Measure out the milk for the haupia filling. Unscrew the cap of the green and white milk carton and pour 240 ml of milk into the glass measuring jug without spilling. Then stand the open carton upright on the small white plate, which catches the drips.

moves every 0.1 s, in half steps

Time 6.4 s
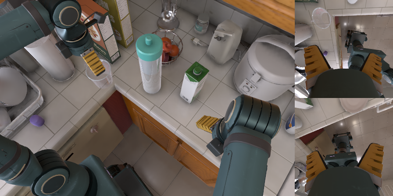C566 R542633275500600500564500423087e506583199 L451626337500600500564500423087e390580278

hold
R499504506504498500500 L506500498500504500500
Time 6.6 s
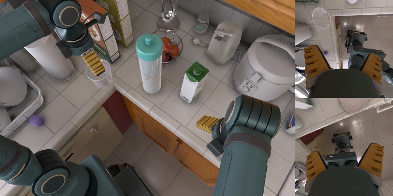C566 R542633275500600500564500423087e506583199 L451626337500600500564500423087e390580278

R498512511512498500500 L515502498500510500497
R496520517516496499500 L529502498500520500500
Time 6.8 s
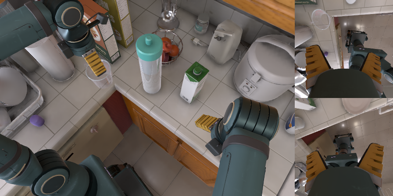C566 R542634276500600505565504424087e506583198 L452627337500600500560500420084e391580279

R495524522521494499500 L543504496500528500500
R492530529526494500500 L553506494500536500500
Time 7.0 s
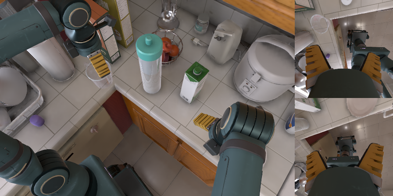C566 R541637279500599513566509426087e506582197 L457627337500600500551500414084e393580281

R492534531531494500500 L555506493500538500496
R491536534532494498500 L557506492500538500500
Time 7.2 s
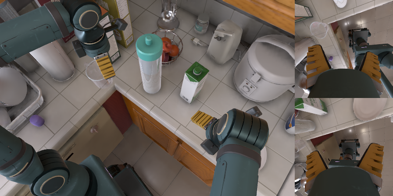C566 R540641282500597524568517429087e506582195 L463628336500600500538500408081e396580284

R489538535534494497500 L558506494500538500500
R490538537535494499500 L556506495500538500500
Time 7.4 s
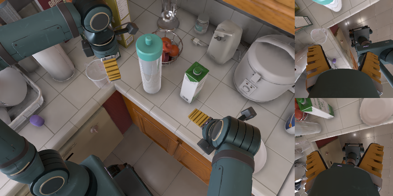C566 R539645286500594535570525433087e506582194 L469628335499600500525500403081e399580286

R490540537534496502500 L556506495499538498496
R490540537534496502500 L557506492499538498500
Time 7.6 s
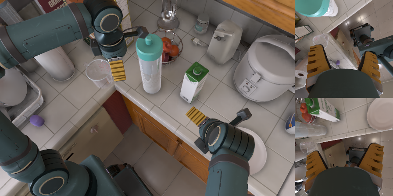C566 R538649290499589546570533437087e507582193 L475629335500600499512499401077e403581289

R489540538533498500500 L555506493502536499497
R490540540535500499500 L556506495502538499500
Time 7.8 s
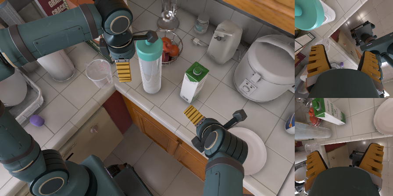C566 R538652293499585553571538441087e508583193 L479629334500600500502500400075e406581291

R488544541536502501500 L556506498500538500497
R489546542535504499500 L556508498500538500500
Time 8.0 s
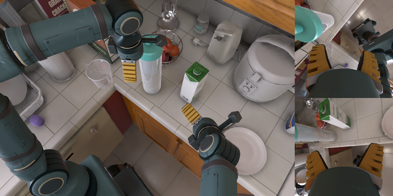C566 R536656297499577563571545446087e510584194 L485630334500600500489500401073e411582294

R489550545535506499500 L554510499500538500497
R489550545531508497500 L552512500500538500500
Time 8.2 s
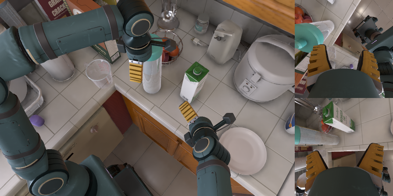C566 R535661302501569573570552450087e515587195 L491631334500600500475500403071e415583296

R488552548530512495500 L552512503500538500497
R486554552528516492500 L553512504500538500500
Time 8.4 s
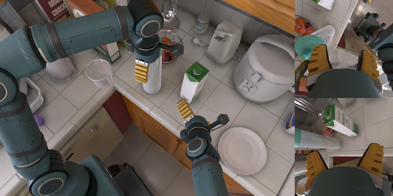C566 R534667307505561579569555453087e522591198 L496632334499600500462500408069e420584298

R487556554526520488500 L552514507499536498497
R486556552521522484500 L552516507499538498500
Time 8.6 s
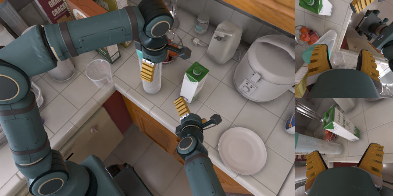C566 R532674313515552584568557453087e527596203 L503634335500600499447499415067e424586301

R486554549516522480500 L550516508502538499497
R487546544509522477500 L549516509502538499500
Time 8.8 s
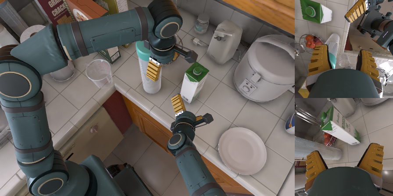C566 R531679318525546585568554450087e530600212 L508636336500600500436500423066e429588303

R489540538506522475500 L547518510500538500497
R490534533502518473500 L546520513500538500500
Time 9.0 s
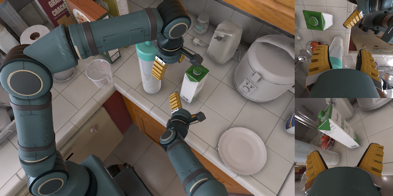C566 R530683322535542583569549446087e529603220 L513637337499600500426499433064e433590305

R493530526500516469500 L546520516500538500497
R495524522498514468500 L546520516500536500500
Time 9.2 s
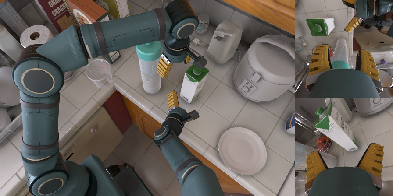C566 R530686324542539582570543443087e527605228 L516639338499600500419499441062e438593307

R494522520498512468500 L546522516499538498496
R494520520498510468500 L545524519501538497500
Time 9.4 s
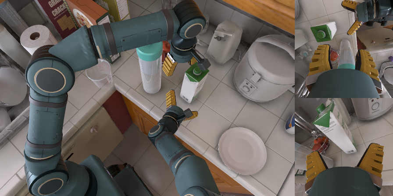C566 R529688326551533579573532439087e524608234 L522642340500600499411499455059e443596309

R497522521500510467500 L544526521502538499497
R494522520502508466500 L546526523500538500500
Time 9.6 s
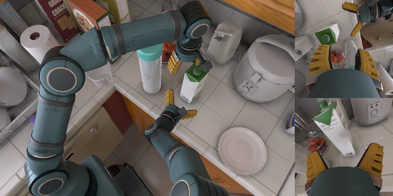C566 R528690328556529578574526438087e522611241 L526644342500600500406500465058e447600311

R494522520503508467500 L544526524500538500497
R496520519502508470500 L542528525500538500500
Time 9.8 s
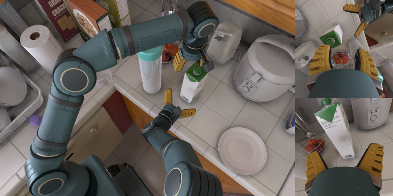C566 R528693331562519576575516435087e519615247 L531647345500600500402499481056e452604313

R495518518503508472500 L542528525502538499496
R495516515503506475500 L541528524502536499500
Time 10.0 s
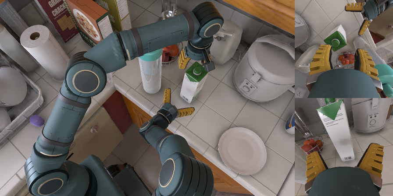C566 R527695333566512575574509433087e517618252 L536650348500600500400500495054e458609314

R498512511503504479500e489532531 L538526523502534499500
R498510511504502481500 L532522520500528500500
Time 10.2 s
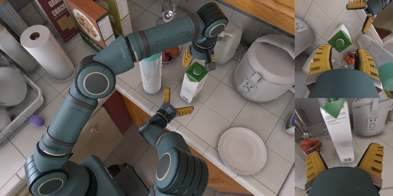C566 R527695334567508574574505433087e515621255 L539652349500600500400500504054e462614315

R499512510505504482500 L523516514500522500500
R498510508503502486500 L514510508500512500500
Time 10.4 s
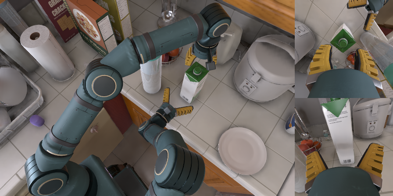C566 R527697335568501573573501432087e514625258 L542654351500600500401500513054e466617315

hold
hold
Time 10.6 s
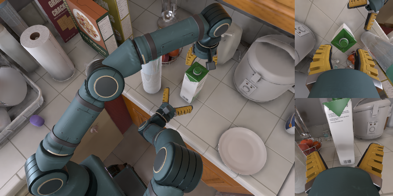C566 R527697335568500573573500432087e514626259 L542654351500600500401500514054e467619315

hold
R501500502
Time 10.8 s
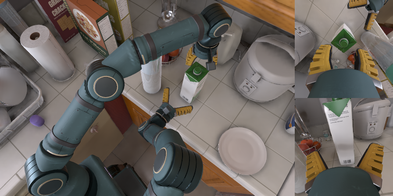C566 R527697335568500573573500432087e514626259 L542654351500600500401500514054e467618315

R509502511
R520504520
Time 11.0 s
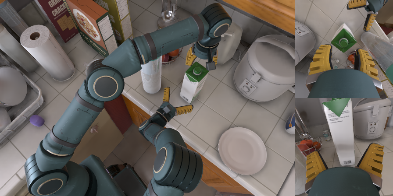C566 R528697336568500573573500432087e514626259 L542654351500600500401500514054e467618315

R533506533
R540506544
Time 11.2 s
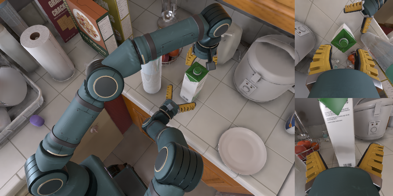C566 R532698340568500573573500432087e514628260 L542654351500600500401500514054e467618315

R542506547
R540506544500500500500 L500502500500500500495
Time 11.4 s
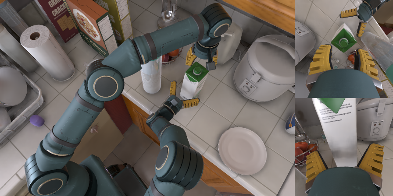C566 R535699344568500573573500432087e515630260 L542654351500600500401500514054e467618315

R534504535 L500516500
R523504525500500500460 L500530500500500500491
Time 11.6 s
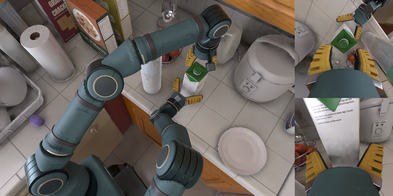C566 R539699348568500573573500432087e515632261 L542656351500600500401500514048e467618315

R511502514500500500460 L498542501
R505500504500500500460 L498546501500500500496
